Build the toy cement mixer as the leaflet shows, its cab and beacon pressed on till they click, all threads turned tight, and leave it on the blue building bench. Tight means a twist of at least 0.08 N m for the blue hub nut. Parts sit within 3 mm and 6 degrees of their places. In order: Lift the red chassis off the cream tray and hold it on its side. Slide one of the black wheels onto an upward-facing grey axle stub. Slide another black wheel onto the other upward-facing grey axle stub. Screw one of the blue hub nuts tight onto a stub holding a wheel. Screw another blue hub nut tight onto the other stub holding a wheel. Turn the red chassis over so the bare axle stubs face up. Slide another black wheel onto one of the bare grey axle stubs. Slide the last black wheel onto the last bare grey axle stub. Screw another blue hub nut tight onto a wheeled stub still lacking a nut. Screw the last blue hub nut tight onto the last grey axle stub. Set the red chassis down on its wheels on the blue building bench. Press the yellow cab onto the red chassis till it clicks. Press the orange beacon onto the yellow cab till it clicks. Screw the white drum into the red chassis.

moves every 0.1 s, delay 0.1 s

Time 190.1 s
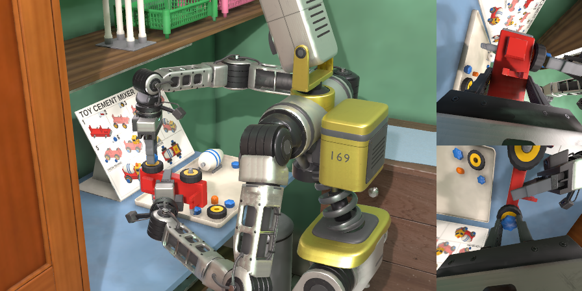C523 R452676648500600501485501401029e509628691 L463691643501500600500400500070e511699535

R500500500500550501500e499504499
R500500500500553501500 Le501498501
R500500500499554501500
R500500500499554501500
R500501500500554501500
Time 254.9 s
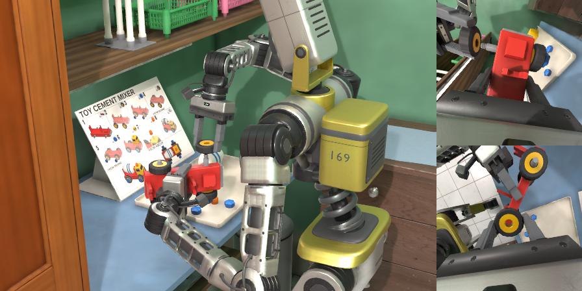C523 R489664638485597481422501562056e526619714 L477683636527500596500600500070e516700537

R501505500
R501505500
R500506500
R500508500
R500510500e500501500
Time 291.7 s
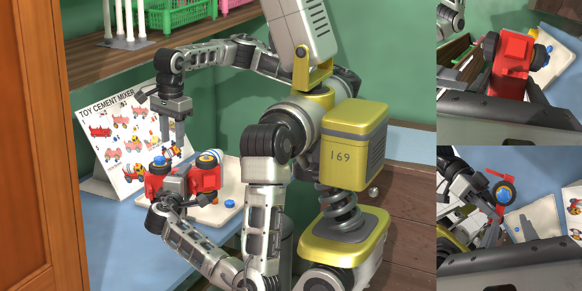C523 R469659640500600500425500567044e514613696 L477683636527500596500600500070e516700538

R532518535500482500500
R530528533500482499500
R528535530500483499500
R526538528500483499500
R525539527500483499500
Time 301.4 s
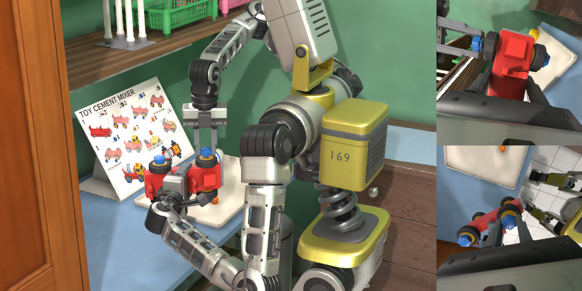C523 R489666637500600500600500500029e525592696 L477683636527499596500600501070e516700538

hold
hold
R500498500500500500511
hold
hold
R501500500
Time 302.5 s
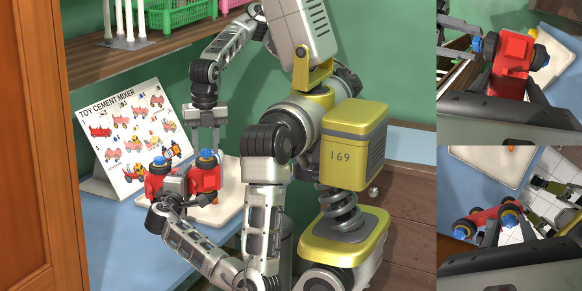C523 R489666637500600500597500524040e524594697 L477683635527500596500600500070e516700538

R501502500500448500500
R500501500500447500500
R500501500500446500500
R500501500500446500500
R500501500500446500500
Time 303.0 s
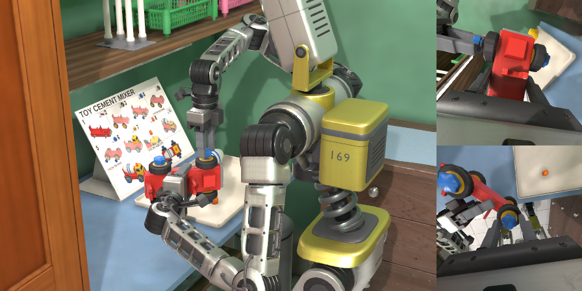C523 R489667637500600500535500594040e522602701 L477683636527500596500600500070e516700538

R500501500500446500500
R500501500500446500500
R500501500500446500500
R500501500500446500500
R500500500500446500500e498508501
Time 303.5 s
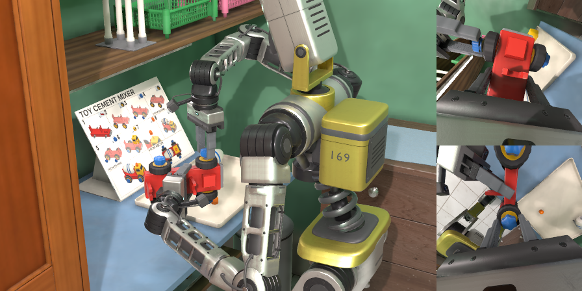C523 R489667637500600500441500581040e520609702 L477683636527500596500600500070e516700538

R500500500500446499500
R500500500500446499500
R500500500500446500500
R501500500500446500500
R501500500500446500500
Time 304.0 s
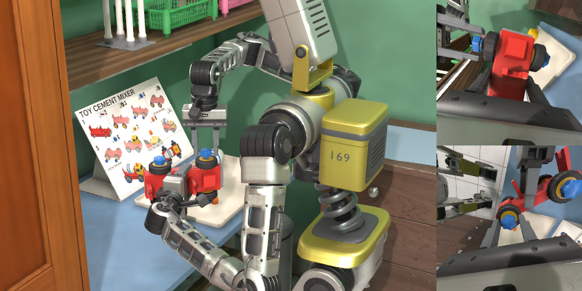C523 R489667638500600500401500484040e518615703 L477683636527500596500600500070e516700538

R500500500500446500500
R500500500500446500500
R500500500500446499500
R500500499500446500500e499504500
R500500499500446500500
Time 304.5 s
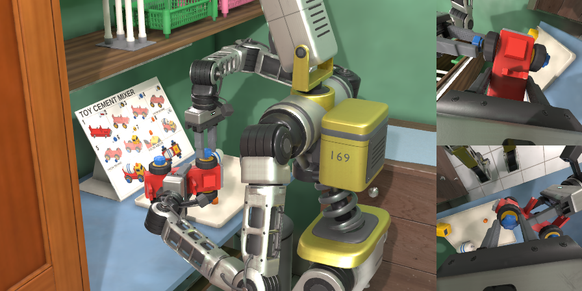C523 R489667638500600500450500413040e517619703 L477683636527500596500600500070e516700538

R500500500500446500500
R500500500500447499500
R500500500500453500500
R500500500500462500500
R500500500500477500500
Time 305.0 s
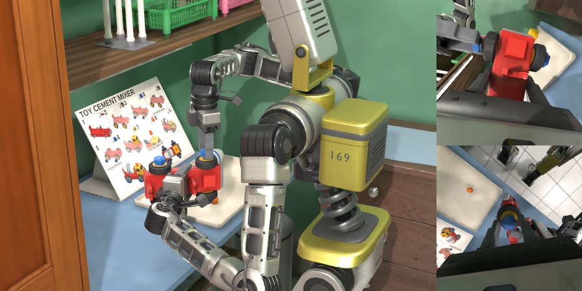C523 R489667637500600500539500408040e517622703 L477683636527500596500600500070e516700538

hold
hold
R501500500500500500486
hold
hold
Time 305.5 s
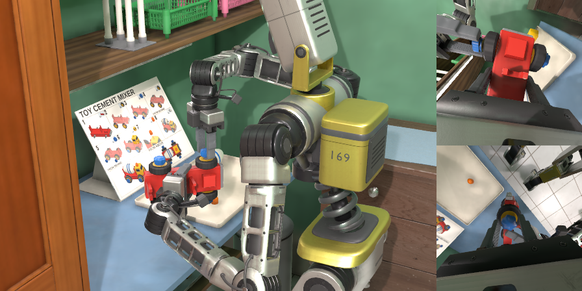C523 R489667637500600500552500414030e516623703 L477683636527500596500600500070e516700538

hold
R500500500500501500500
R500500500500511500495
R500500500500524500500
R500500500500538500500
R500500500500548500500
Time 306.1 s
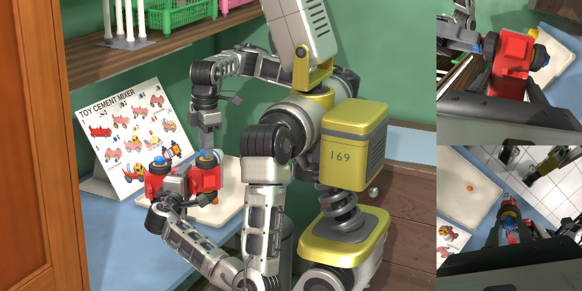C523 R489667637500600500530500405029e516623703 L477683636527500596500600500070e516700538

R500500500501552500500
R500500500501553500500
R500501500501554500500
R500501501500554500500e502489499
R500500501500554500500
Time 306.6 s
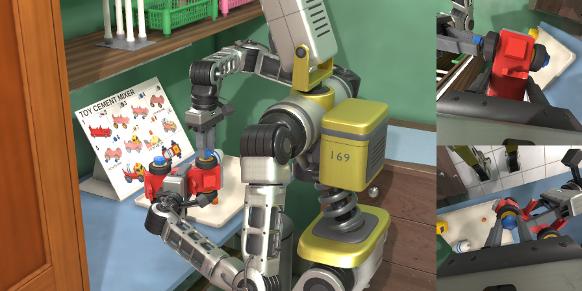C523 R489667637500600500439500421029e517620703 L477683636527500596500600500070e516700538

R501500500501554500500
R501500500501554500500
R500501500501554500500
R500500501500554500500
R500500500500554500500
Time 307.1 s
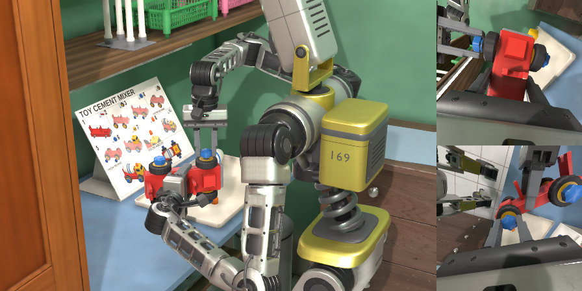C523 R489668637500600500400500508029e518615703 L477684636527500596500600500070e516700538

R500500500500554500500
R500500500500554500500
R500500500500554500500
R501500500501554500500e503486497
R501500500501554500500
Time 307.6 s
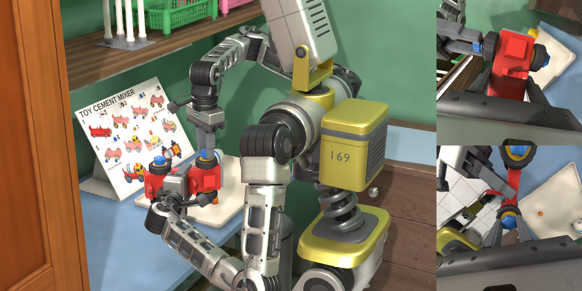C523 R489668637500600500462500592029e520608702 L477683636527500596500600500070e516700538

R500500500501554500500
R500501500500554500500
R500501500501554500500
R501500500501554500500
R500500500501554500500
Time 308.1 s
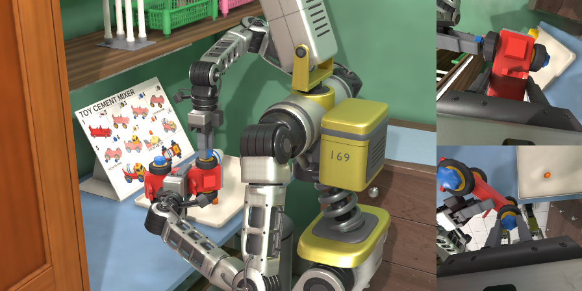C523 R489668637500600500548500588029e521604701 L477683636527500596500600500070e516700538

R500500500501553500500e505483493
R500500500501553500500
R501500500500547500500
R501500500500538500500
R500500500500523500500
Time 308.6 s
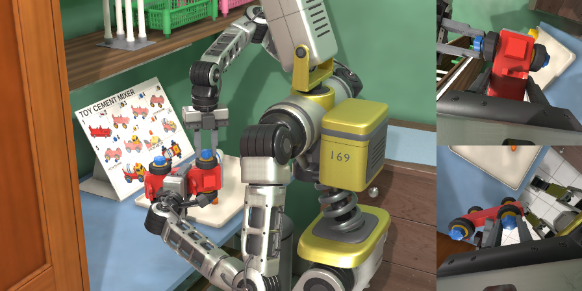C523 R489668637500600500599500515029e524596698 L477683635527500596500600500070e516700538

R500500500
hold
hold
R500500500500500499511
hold
hold
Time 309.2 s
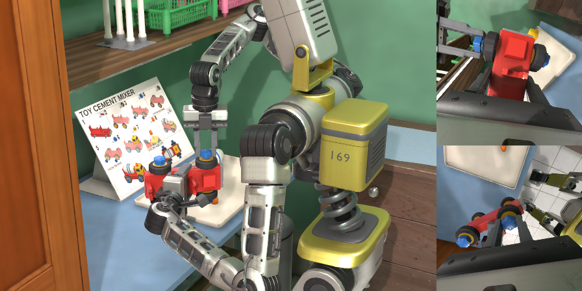C523 R489668637500600500600500502040e524594697 L477683636527500596500600500070e516700538

hold
R501500500500495500500
R500500500500483500500
R500500500500469500500
R500500500500457500500
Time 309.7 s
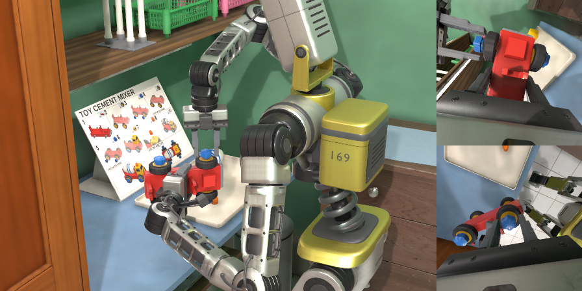C523 R489668637501600500599499512040e524595698 L477683636527500596500600500070e516700538

R500500500500450500500
R500500500500447500500
R500500500500446500500
R501500500500446500500
R500500500499446500500
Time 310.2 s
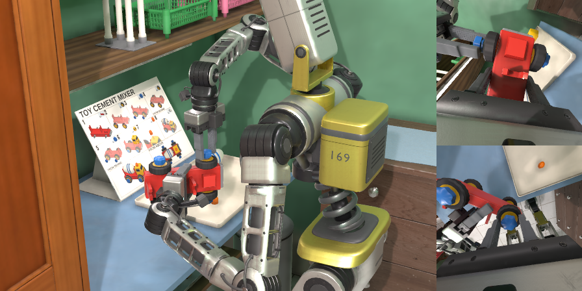C523 R489668637500600501544499590040e521604701 L477683636527500596500600500070e516700538

R500500500499446500500
R500500500500447500500
R500500500500447500500e497508501
R500500500500446500500
R500500500500446500500
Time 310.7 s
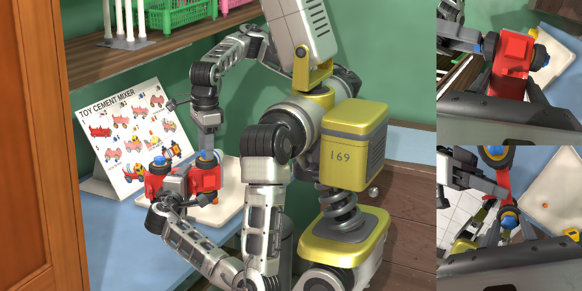C523 R489668637500600500458500591040e520609702 L477683636527500596500600500070e516700538

R500500500500446500500
R500500500500446500500
R500500500500446500500
R501500500500447500500
R500500499500447500500
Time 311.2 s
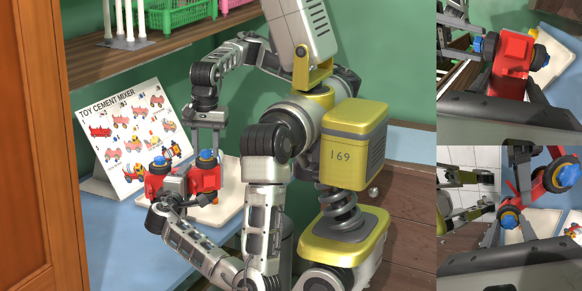C523 R489668638500600501401500514040e518614703 L477683636527500596500600500070e516700538

R500500500500446499500
R500500500500446499500
R500500500500446500500
R500500500500446500500
R501500500500446500500
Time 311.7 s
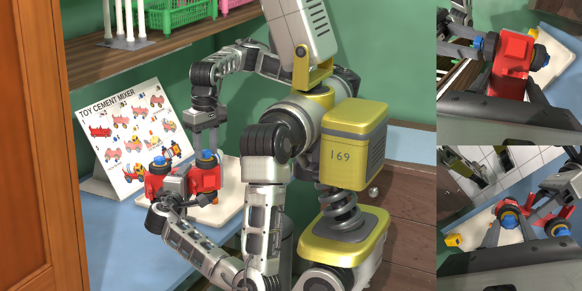C523 R489668638500600500434500425040e517619703 L477683636527500596500600500070e516700538

R500500500500447500500e499504499
R500500500500447500500
R500500500500449500500
R500500500500457499500
R500500500500470499500
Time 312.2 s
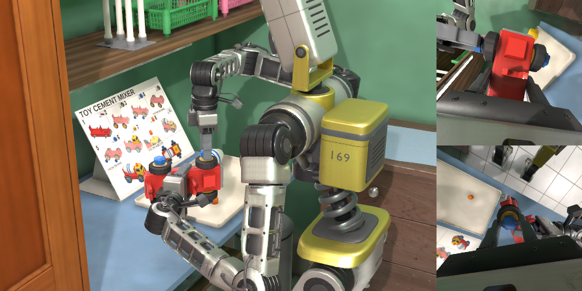C523 R489668638500600500525500403040e517623703 L477683636527500596500600500070e516700538

R500500499500485500500
hold
hold
R500500500500500500486
hold
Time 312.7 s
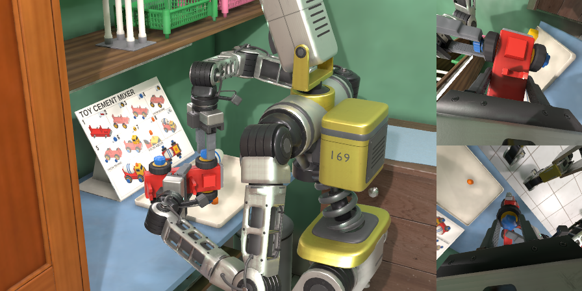C523 R489668637500600500550500414040e516624703 L477683636527500596500600500070e516700538

hold
hold
R501500500500505500500
R501500500500517500495
R500500500500531500500
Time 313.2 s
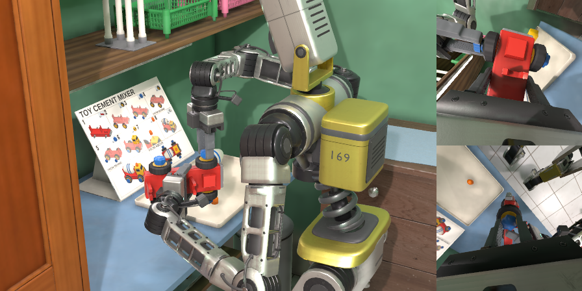C523 R489668637500600500548500412030e516623703 L477683636527500596500600500070e516700538

R500500500500543500500
R500500500500551500500
R500500500500554500500
R500500500500554500500e502489500
R500500500500554501500
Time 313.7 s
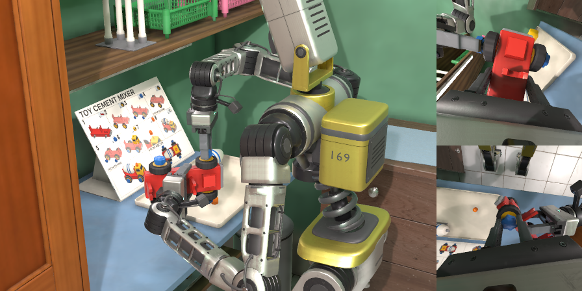C523 R489668637501600500472500404029e517621703 L477683636527500596500600500070e516700538

R500500500501554501500
R501500500500554500500
R500500500500554500500
R500501500500554500500
R500500500500554500500
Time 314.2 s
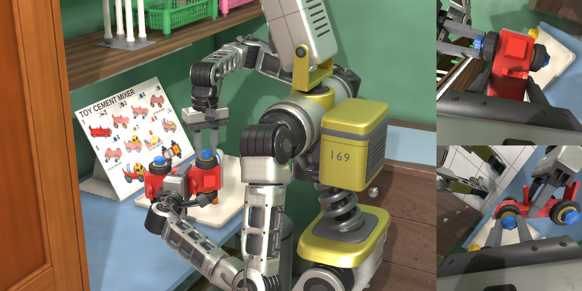C523 R489668637500600500404500471029e518616703 L477683636527500596500600500070e516700538

R500500500500554500500
R500500500500554500500
R500500500501554500500
R500500500501554500500
R500500500501553501500e504486499
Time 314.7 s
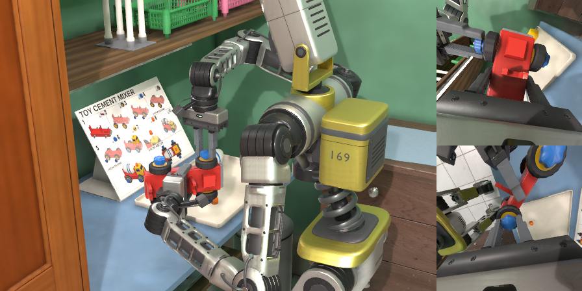C523 R489668637501600500423500564029e519612703 L477683636527500596500600500070e516700538

R500500500500553501500
R500500500500554500500
R500501500501554500500
R500500500501554500500
R501500500501554500500
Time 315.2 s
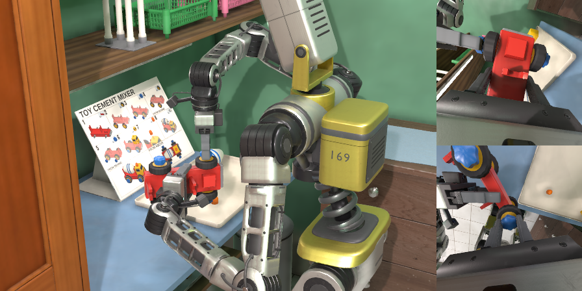C523 R489668637500600500511500599029e520606702 L477683636527500596500600500070e516700538

R501500501501554500500
R500501501501554500500
R500501500501554500500e504484493
R500500500501551499500
R501500500501542499500 L500499499500500500500
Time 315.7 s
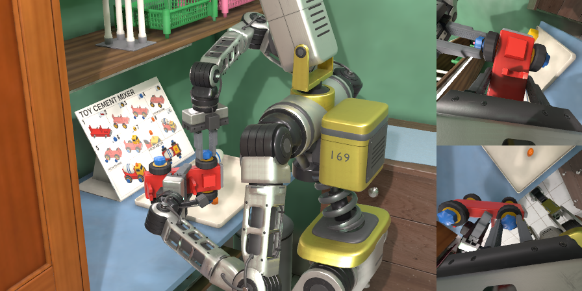C523 R489668637500600500589501545029e522599700 L477684636526500596500600500070e516700538

R501500500500530500500 L500499500
R501500500500516500500
R500500500
hold
hold
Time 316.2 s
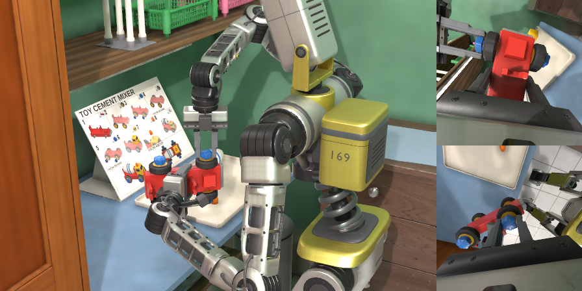C523 R489668637500600500600500500029e524595698 L477683636527500596500600500070e516700538

hold
R501500500500500500511
hold
R500500500
hold
R500500500500493499500
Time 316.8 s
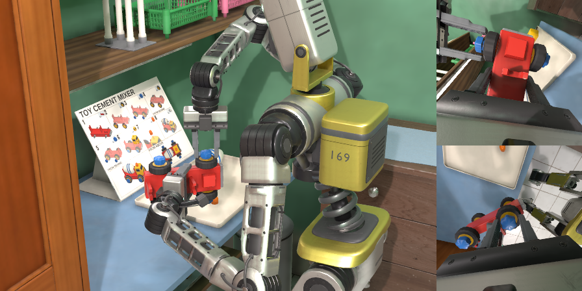C523 R489668637500600500600500500040e524595698 L477683636526500596500600500070e516700538

R500500500500480499500
R500500500500466500500
R500500500500455500500
R500500500500449500500
R500500500500446500500
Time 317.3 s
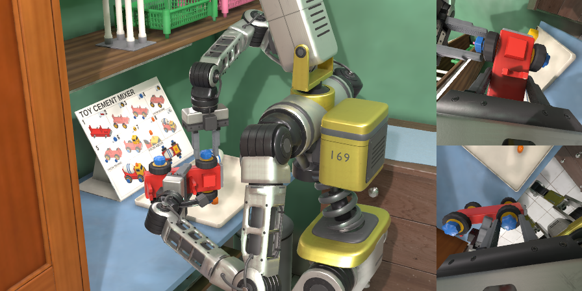C523 R489668637500600500590499544040e522599699 L477683636526500596500600500070e516700538

R500500500500446500500
R501500500500446500500
R500500500500446500500
R500500500500446500500
R500500500500447500500
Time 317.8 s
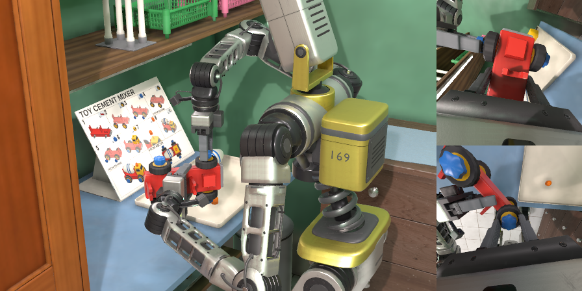C523 R489668638500600501512499599040e520607702 L477683636526500596500600500070e516700538

R500500500500447500500e498508502
R500501500500446499500
R500500500500446499500
R500500499499446500500
R500500500499446500500
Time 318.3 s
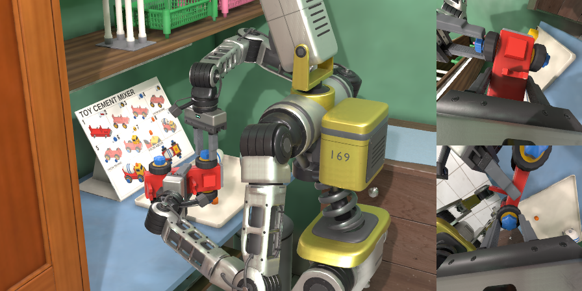C523 R489669638501600501424500565040e519612703 L477683636526500596500600500070e516700538

R501500500500446500500
R500500500500446500500
R500500500500446500500
R500500500500447500500
R500500500500446500500
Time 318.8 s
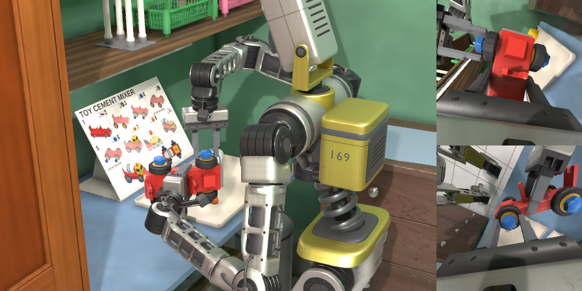C523 R489669638500600500404500472040e518618703 L477683636526500596500600500070e516700538

R500500500500446500500
R500500500500446500500
R500500500500446500500e499503499
R501500500500446500500
R501500499500446500500
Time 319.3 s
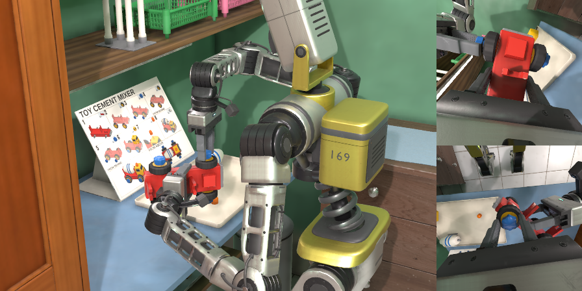C523 R489669638500600500471500404040e517621703 L477683636526500596500600500070e516700538

R500500500500451500500
R500500500500460500500
R500500500501473500500
R500500500501487500500
hold
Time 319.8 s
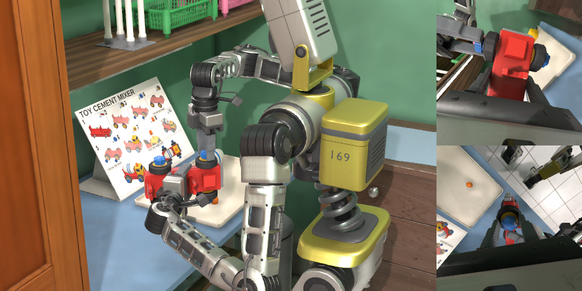C523 R489669638500600500547500412040e516624703 L477683636526500596500600500070e516700538

hold
R500500500500501500487
hold
hold
R500500500500500500496
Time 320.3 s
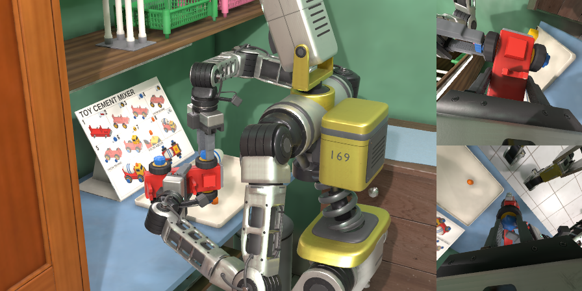C523 R489668638500600501550500413030e516624703 L477683636526500596500600500070e516700538

R500500500500507500500
R500500500500520500500
R500500500500534500500
R500500500500545500500
R500500500500552500500
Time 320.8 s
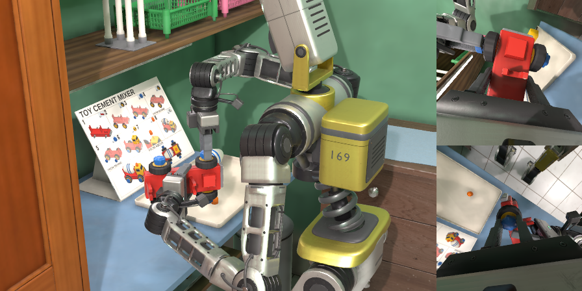C523 R489669637500600500516500401029e516623703 L477683636526500596500600500070e516700538

R500500500500554501500
R500500500500555501500
R501500500500555500500e502490500
R500500500500555500500
R500500500500554500500
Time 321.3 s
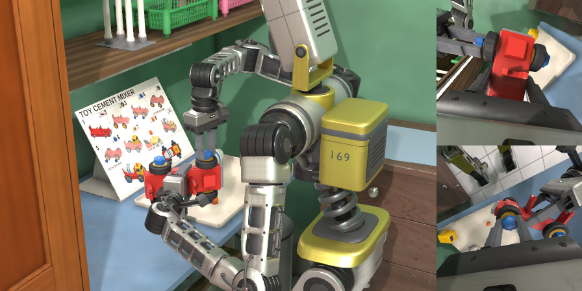C523 R489669637500600500426500433030e517619703 L477683636526500596500600500070e516700538

R500500500500554500500
R500500500500555501500
R500500500501555501500
R500500500501554500500
R500500500500554500500
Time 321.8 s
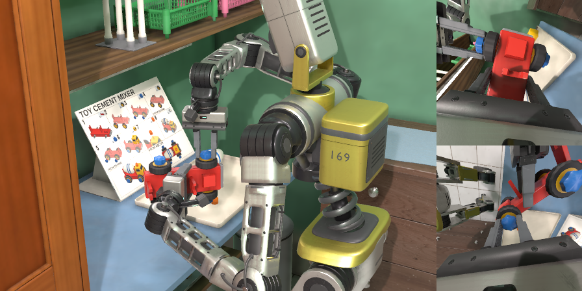C523 R489669637501600500403500526030e518615703 L477683636526500596500600500070e516700538

R500500500500555501500
R501500500501555501500e504487500
R500500500501554501500
R500500500501554500500
R500500500501555500500
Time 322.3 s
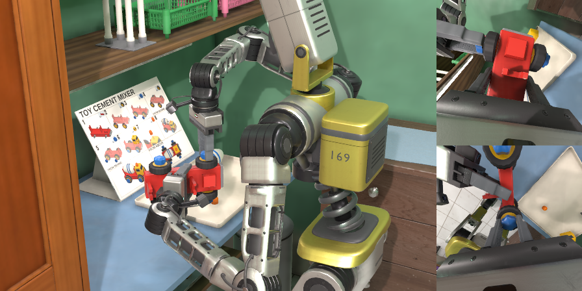C523 R489669637501600500480500598030e520609702 L477683636527500596500600500070e516700538

R500500500501555500500
R501500500501554500500
R501501500501554500500e504484495
R501501500501554500500
R500500500501550500500
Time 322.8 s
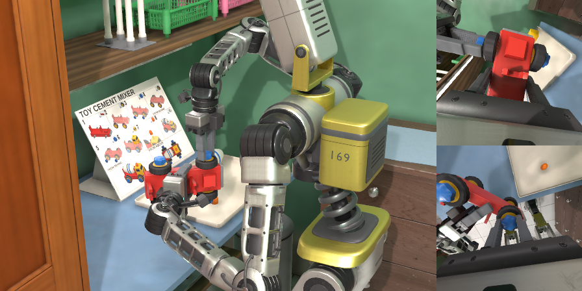C523 R489669637500600500564500577030e521604701 L477683636527500596500600500070e516700538

R500500500501542500500
R500500501500529500500
R500500501500514500500
hold
hold
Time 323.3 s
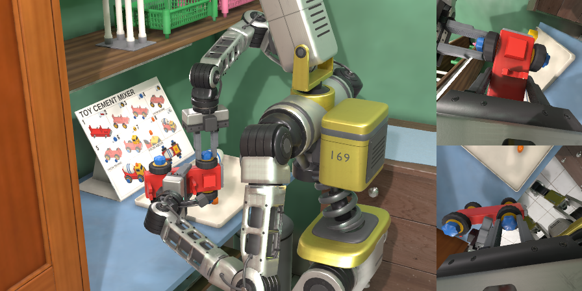C523 R489669638500600500594500535031e522599699 L477683636527500596500600500070e516700538

R500500499500501500513
hold
hold
R500500500
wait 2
R500498500
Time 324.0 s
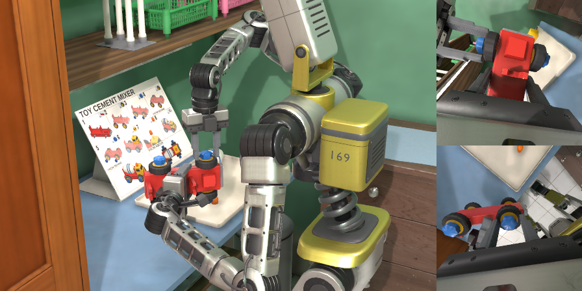C523 R489669637500600500594500534044e522599699 L477683636526500596500600500070e516700538

R501490501
R502481505
R508476517501499500500
R514477531502499500500
R518485541502498501500 L499501501499498498500
